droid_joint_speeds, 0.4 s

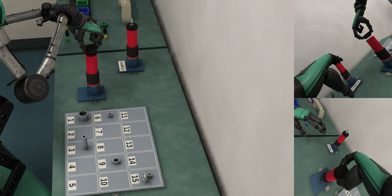R joints 13 30 -12 126 21 -92 26, 452 -214 222, -1 0 -100, 100 0 -1, 41, tips 13 17 124, 25 71 125, 7 76 125, -10 43 56, -22 42 51. L joints 30 7 -16 63 95 -57 -86, 570 -13 156, 26 -66 -70, -26 65 -71, 96, tips 15 12 123, 21 -106 124, 4 -106 125, -12 -107 122, -28 -104 102. Torso joints 342. Base. Camera -525 -1660 1184, 54 61 -58, 75 -67 0

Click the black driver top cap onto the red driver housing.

[-0.06, 0.01, -0.06, 0.03, -0.13, 0.09, 0.02, 0.73, 0.004, -0.002, 0.000, 0.000, 0.000, 0.000, 0.000, 0.000, 0.000, 0.000, 0.000, 0.000, 0.000, 0.000, 0.000, 0.00, 0.00, 0.00, 0.00, 0.00, 0.00, 0.00, 0.00, 0.000, 0.000, 0.000, 0.000, 0.000, 0.000, 0.000, 0.000, 0.000, 0.000, 0.000, 0.000, 0.000, 0.000, 0.000, 0.000, 0.000, 0.000, 0.000]
